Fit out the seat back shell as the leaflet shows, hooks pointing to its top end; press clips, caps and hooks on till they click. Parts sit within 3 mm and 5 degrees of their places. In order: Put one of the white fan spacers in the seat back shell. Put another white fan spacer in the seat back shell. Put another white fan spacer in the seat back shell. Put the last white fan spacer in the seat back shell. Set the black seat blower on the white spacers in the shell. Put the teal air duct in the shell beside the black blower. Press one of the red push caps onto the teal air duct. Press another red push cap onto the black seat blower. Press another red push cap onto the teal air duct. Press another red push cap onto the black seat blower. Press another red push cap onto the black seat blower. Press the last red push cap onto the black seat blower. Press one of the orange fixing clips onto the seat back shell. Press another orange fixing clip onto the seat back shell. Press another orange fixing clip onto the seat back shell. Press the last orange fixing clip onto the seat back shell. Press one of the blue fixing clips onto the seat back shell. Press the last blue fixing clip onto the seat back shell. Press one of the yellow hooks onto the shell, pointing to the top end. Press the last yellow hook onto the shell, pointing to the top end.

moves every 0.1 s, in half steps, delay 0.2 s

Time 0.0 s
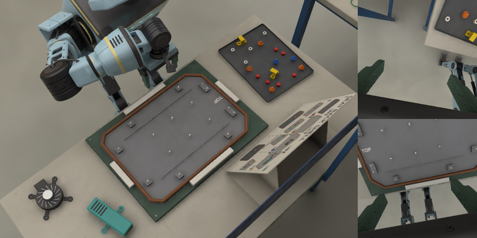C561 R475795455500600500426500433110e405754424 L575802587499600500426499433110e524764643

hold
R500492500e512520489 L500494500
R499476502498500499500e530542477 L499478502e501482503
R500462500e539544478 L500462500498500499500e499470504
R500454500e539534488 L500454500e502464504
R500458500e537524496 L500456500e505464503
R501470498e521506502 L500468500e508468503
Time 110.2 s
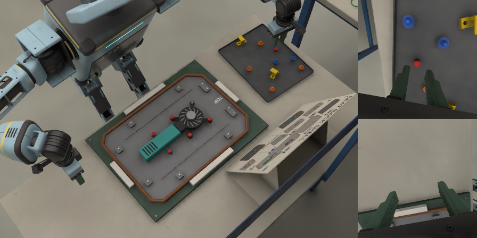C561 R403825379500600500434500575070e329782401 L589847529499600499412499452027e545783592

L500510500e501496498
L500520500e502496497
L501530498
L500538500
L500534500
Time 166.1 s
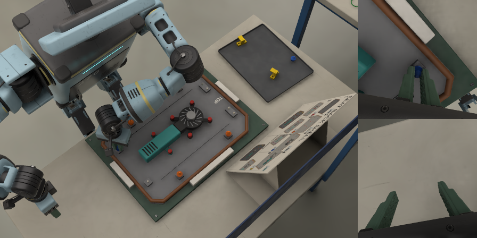C561 R387825351500600500434500575070e313781373 L432850414499600500404499526012e496777453

hold
hold
L500494500500502500515
hold
hold
hold
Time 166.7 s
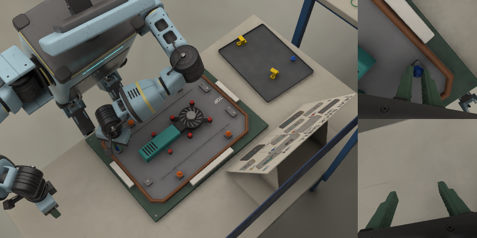C561 R387825351500600500434500575070e313781373 L432850414499600500404499527016e496777453

L500488500
L500466500
L517452511
L544452527
L571462541e565468551
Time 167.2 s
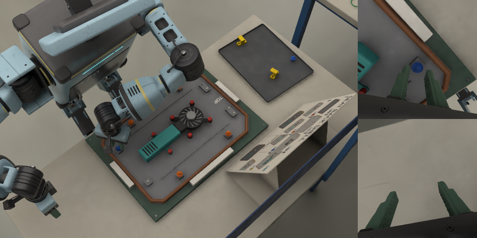C561 R387825351500600500434500575070e313781373 L432845414499600500404499527026e497775454

L588478549
L595492556
L596500557
L596500557501500498500
L596502557e564498591
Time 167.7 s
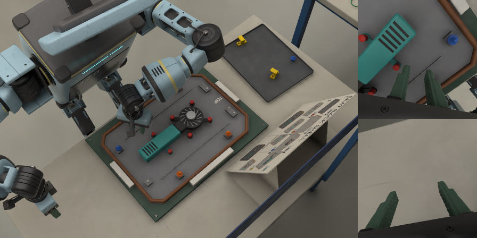C561 R387825351500600500434500575070e313781373 L451838425499600500404499527026e514769468

L598502558e559494599
L596500557e553496605
L596500557
L598500556
L598500558
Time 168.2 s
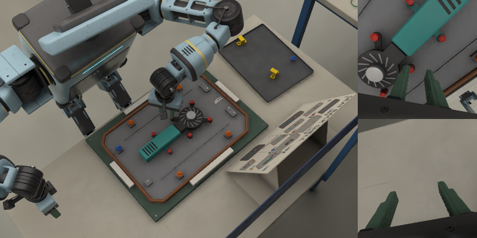C561 R387825351500600500434500575070e313781373 L479838442499600500404499527026e531769494

L598500558
L596500557e509506605
L596500557
L596498557
L598500558
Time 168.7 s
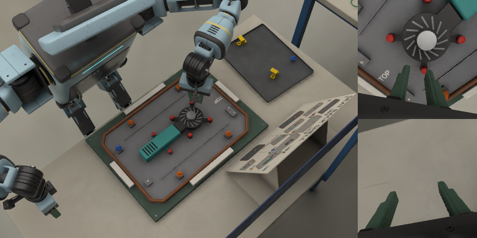C561 R387825351500600500434500575070e313781373 L506838457499600500404499527026e538772524

L596500557
L596502557
L596500557e484506564
L596500557
L596498557
